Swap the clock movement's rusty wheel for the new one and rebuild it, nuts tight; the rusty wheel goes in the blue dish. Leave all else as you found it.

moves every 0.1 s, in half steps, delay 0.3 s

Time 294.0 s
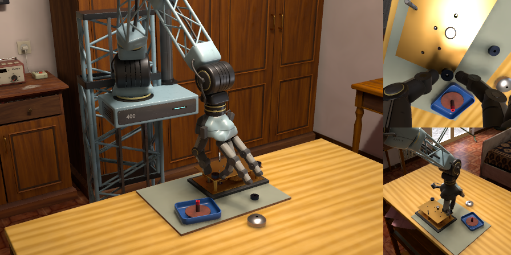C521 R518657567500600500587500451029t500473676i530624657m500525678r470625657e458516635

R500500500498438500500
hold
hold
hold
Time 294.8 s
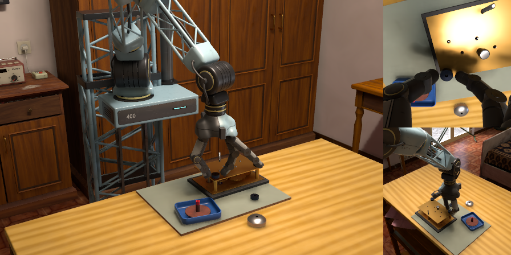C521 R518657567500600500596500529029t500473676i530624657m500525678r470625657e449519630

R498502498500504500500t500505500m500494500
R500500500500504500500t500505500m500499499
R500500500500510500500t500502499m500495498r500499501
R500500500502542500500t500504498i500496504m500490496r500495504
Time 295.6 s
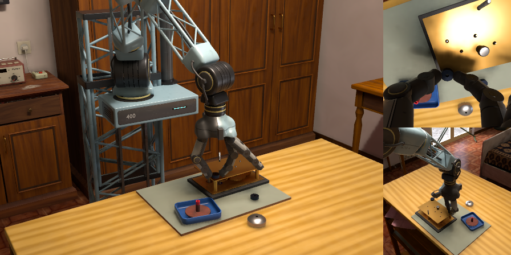C521 R518657567500600500599500516019t500478676i530624658m500520678r470624658e450519630

R500500502500600502500i500492506r500492506
R500500500502600500500i500492505r500492505
R500500500502602500500i500492505r500492505e529496517
R500500502500602500500i500493504r500492505
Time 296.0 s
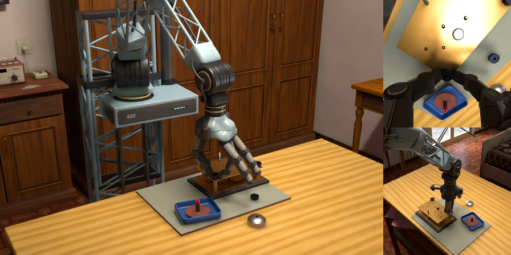C521 R518657567500600500586500450017t500479675i530614665m500519678r470614665e458516635

R502500502500602502500i500493504r500492505
R502500502500600502500
R500500500502600500500i500495502
R500500502502600500500
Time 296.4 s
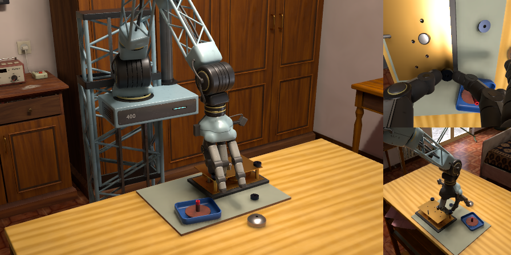C521 R518657567500600500533500406017t500479675i530605671m500519678r470605671e464515639

R500500500500602500500i500497501
R502500502500602502500i500496502e529498517
R502500502500602502500
R500500500500600500500
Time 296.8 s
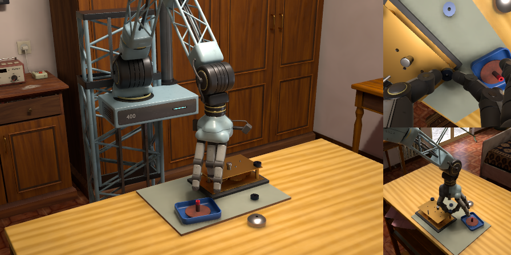C521 R518657567500600501464501407017t500479675i530598675m500519678r470599675e472515643

R502500500500600500500
R502500500500600500500
R502502500502602500500
R502500500500602500500
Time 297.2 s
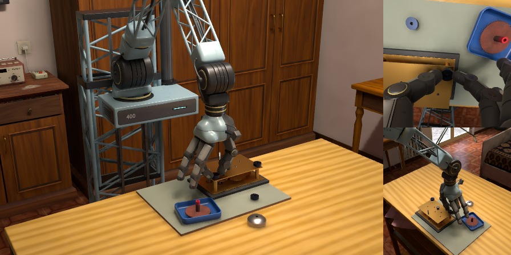C521 R518656567500600500408500460017t500479675i530595676m500519678r470599675e479515647

R502500500500594502500
R502500500500562502500
hold
hold
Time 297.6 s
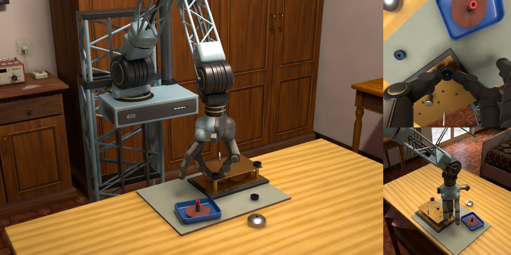C521 R518656567501600500405501530017t500479675i530595677m500519678r470599675e487516651

hold
Rt500503499m500492498
R500500500500496500500t500499500m500499500
Rm500501500
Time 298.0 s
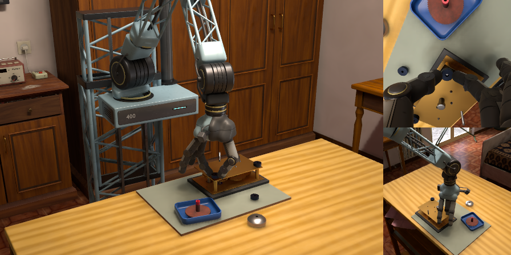C521 R518656567500600500412500547017t500479675i530595677m500519678r470599675e488516652

R500500500500488500500t500499500
R500500500500458500500t500499500m500500499
R498500500500422500500t500498500m500501500
R498500500500402498500t500496500m500503500
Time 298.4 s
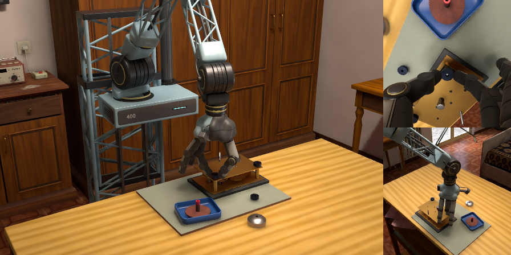C521 R518656567500600500411500546020t500478675i530595677m500521679r470599675e488516652

R498498500500398498500t500496500m500503500
R500498500500398500500
R500498500500398500500t500499500i500514493r500511493e461496479
R500500500500398500500i500517491r500515491
